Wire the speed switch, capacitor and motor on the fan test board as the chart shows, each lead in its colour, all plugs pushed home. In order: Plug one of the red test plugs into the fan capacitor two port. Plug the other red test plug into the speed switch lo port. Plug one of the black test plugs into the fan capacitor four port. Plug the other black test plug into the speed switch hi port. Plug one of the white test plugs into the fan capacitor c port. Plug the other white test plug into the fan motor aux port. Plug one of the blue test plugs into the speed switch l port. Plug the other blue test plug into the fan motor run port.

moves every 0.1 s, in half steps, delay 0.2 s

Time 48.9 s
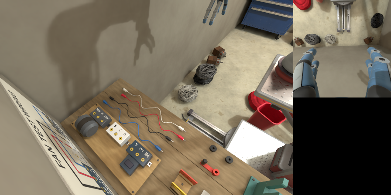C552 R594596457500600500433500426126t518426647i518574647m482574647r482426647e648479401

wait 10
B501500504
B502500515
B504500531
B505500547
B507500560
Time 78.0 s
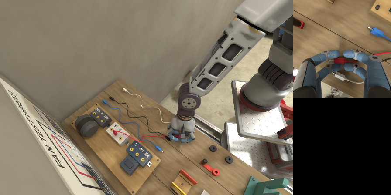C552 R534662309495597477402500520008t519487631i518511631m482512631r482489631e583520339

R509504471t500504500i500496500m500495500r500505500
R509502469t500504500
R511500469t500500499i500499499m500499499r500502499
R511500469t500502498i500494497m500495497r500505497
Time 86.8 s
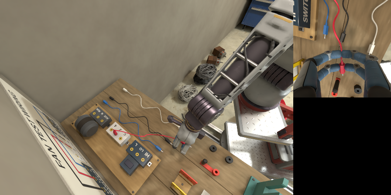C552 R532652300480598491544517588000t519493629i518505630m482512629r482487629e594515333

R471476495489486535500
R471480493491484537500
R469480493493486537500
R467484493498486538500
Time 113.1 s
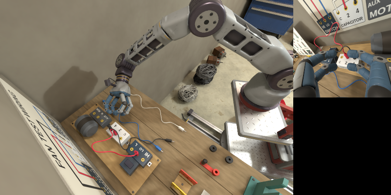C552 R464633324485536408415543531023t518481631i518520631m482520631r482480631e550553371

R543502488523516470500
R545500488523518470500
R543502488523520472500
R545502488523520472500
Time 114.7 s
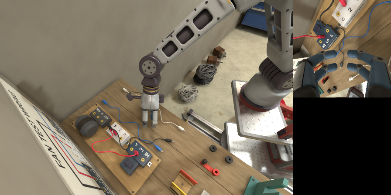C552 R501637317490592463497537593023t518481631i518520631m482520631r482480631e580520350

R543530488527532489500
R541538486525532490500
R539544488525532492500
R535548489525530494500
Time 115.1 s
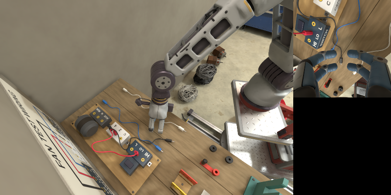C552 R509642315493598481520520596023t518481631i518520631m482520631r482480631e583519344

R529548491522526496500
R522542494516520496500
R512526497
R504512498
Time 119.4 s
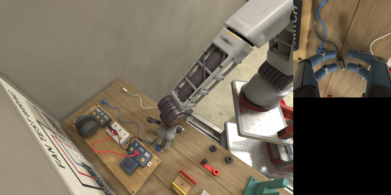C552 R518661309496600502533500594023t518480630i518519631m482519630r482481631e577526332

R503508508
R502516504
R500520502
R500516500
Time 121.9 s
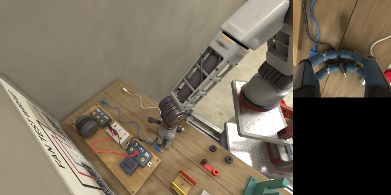C552 R519665311496600501533500594001t518484628i518501629m482514629r482486629e576528332

Rt500505499i500492496m500489496r500511496
Rt500506499m500490496r500510496
Rt500506499i500491496m500494498r500506498
Rt500507498i500491495
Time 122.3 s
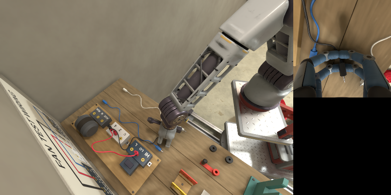C552 R519665311496600502533500594000t518487628i518499627m482509628r482491627e575528332

Rt500507498m500493497r500507497
R502500502
R502492502
R500484502t500508498i500490494m500492496
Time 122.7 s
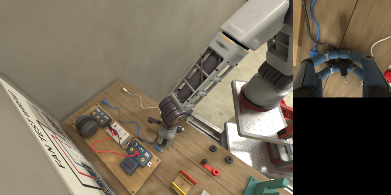C552 R519665311495600502533500594000t518488628i518498628m482506628r482494628e576528332

R500478500t500508497r500508496
R500476498
R500478498t500508496m500492496
R500484500m500491495
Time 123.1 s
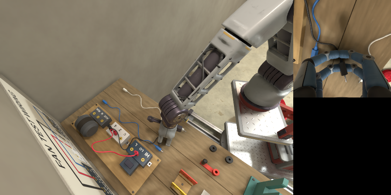C552 R519662312496600502533500594000t518489630i518499630m482506628r482494628e577526332

R500490500
Rt500508496r500509495
Ri500492493
Rt500504498i500499497m500497499r500503499
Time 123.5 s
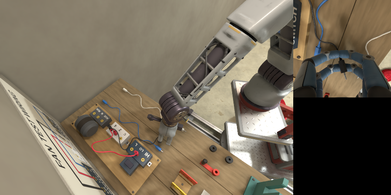C552 R519659311496600502533500594000t518489630i518499630m482506629r482494629e579524333

Rt500501499i500503499m500500501r500500501
Rm500501500
hold
Rm500499499r500500499
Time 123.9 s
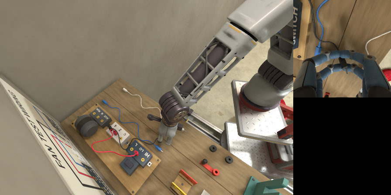C552 R519659311496600502533500594000t518489630i518502630m482506629r482494629e579524333

Rt500502499i500497498m500496498r500503498
Rt500505497i500493495m500492495r500507495
R500490500t500503498i500496497m500495497r500505497
R500474500t500497500i500506500m500503500r500497500
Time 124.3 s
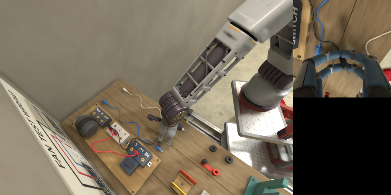C552 R519659311496600502533500594000t518489629i518503629m482507629r482493629e579524333

R500470500t500490503i500516502m500511502r500488502
R500480500t500489503i500518502m500513502r500486502
Rt500492501i500513502
Rt500497499
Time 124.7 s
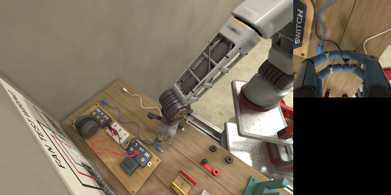C552 R519655311496600502533500594005t518487630i518508629m482509629r482491629e581523334

Rt500500499
hold
hold
Rt500501500i500499500r500501500
hold
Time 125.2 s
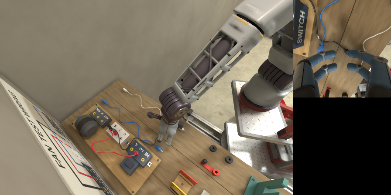C552 R519654311496600502533500594025t518480630i518520631m482520631r482480631e582522334

R500500500500490500500
R500500500502452500500
R500500500502412498500
R500500500504390498500
R496500502502396498500
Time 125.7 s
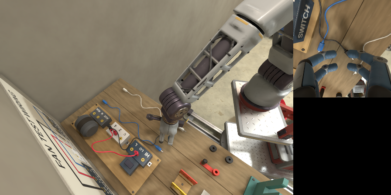C552 R519654311496600502521499598023t518480630i518519631m482520631r482481631e582522334

R485500509498434500500
R475500516494474501500
R481502514
hold
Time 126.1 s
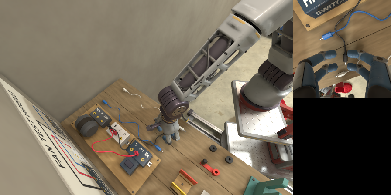C552 R518654312496600500457498590023t518480630i518519631m482520631r482481631e581523335

R500502500500502500500
hold
R500500500
hold
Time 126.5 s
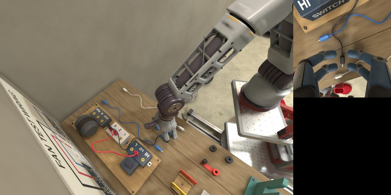C552 R516654314496600498456500590023t518480630i518519631m482520631r482481631e580523336

hold
R500512502
R500528502
R502540502
R502540500
R500538500
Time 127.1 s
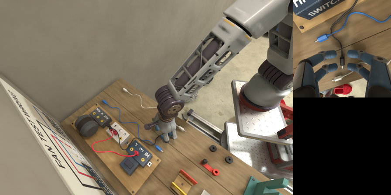C552 R516658314496600498456500590023t518480630i518519631m482520631r482481631e578524336

R500534500
R500524502
hold
Rr500499501
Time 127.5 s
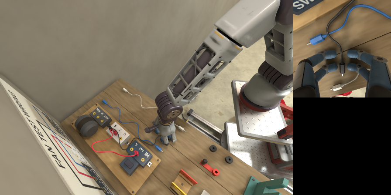C552 R516665314496600498456500590023t518480630i518519631m482519630r482481630e574528334

hold
Rm500501502r500499502
Rt500502500i500498500m500499501r500501501
Rt500505500i500495500m500496501r500504501
hold
Rt500504500i500495500
Rt500503500i500495500m500497501r500503501
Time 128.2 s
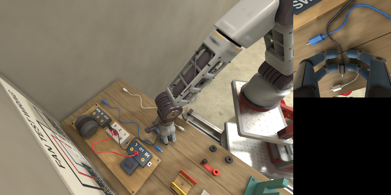C552 R516665314496600499456500590019t518483630i518517630m482518629r482481629e574528334

Rm500497501r500503501
Rt500503500i500496500m500497501
Rt500503500i500496500m500501501r500498501
Rt500503500i500496500
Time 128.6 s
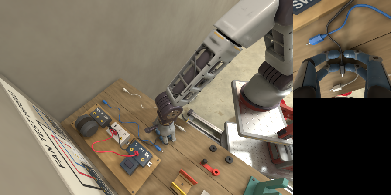C552 R516665314496600499456500590008t518487630i518511630m482514629r482485629e574528334

Rt500503500i500496500
R502508500t500503501i500496501m500502502r500498502
Rt500503501i500496501
Rt500503501i500495501
Rt500504500i500495500
Rt500501499i500496498m500498500r500502500
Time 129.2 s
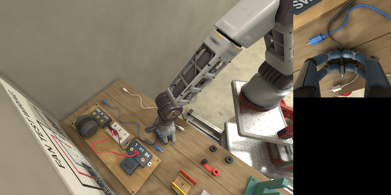C552 R516665314496600498456500590000t518491631i518507631m482514629r482485629e574528334

Rt500504497i500492495m500493498r500507498
Rt500507495i500488492m500489495r500511495
Rt500508495i500487492
R500506500i500488493
R500498500
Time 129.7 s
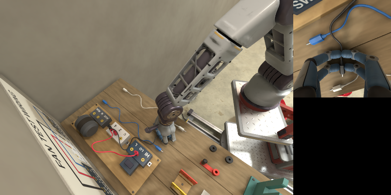C552 R516665314496600498456500590000t518492630i518506630m482512629r482486629e574528334

R500488500
R500478500m500491496r500510496
R500474500
R500478500m500490495
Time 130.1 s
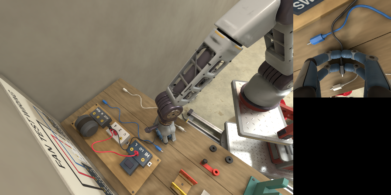C552 R516664314496600498456500590000t518492630i518505630m482512629r482486629e574528334

R500482500
R500486500i500488493
R500492500
hold
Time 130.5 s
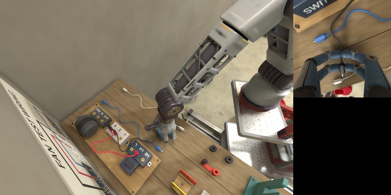C552 R516660314496600498456500590000t518492630i518505630m482512629r482487629e577526335

Rr500510495
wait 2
R500484496495500511500
R497468492490502523500
R497458488485504534500
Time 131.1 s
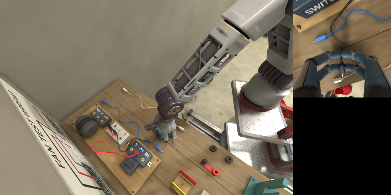C552 R516659314496600498456500590000t518492630i518505630m482512629r482487629e577525336

R494464484485504536500
R494468482486504538500
R492472479484504538500
R492474477484504538500
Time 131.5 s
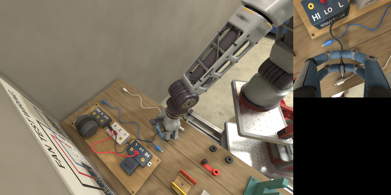C552 R514651311474596489458499591000t518492630i518505630m482512629r482487629e586518338

R490476477484502538500
R489478473486502538500
R489478471484502538500
R487480471484502538500
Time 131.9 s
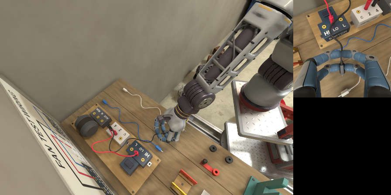C552 R512645306449584480461498592000t518492630i518505630m482512629r482487629e592515339

R487484471484502538500
R487486469484500538500
R487484469484500538500
R483484469484500538500
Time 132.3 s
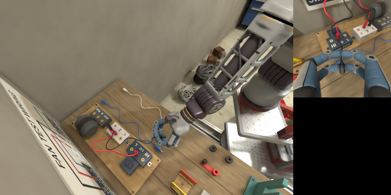C552 R509641300430565472463499593000t518492630i518505630m482512629r482487629e592515336

R485486469484502538500
R483486469484500538500
R483486467484500538500
R477490468484500538500
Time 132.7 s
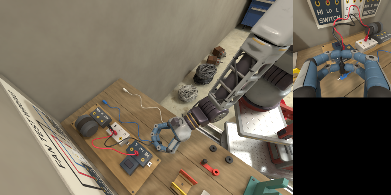C552 R505637294416542467463500593000t518492630i518505630m482512629r482487629e587520330

R469494469484502538500
R459500468484502538500
R455506468485502536500
R453510474489502527500
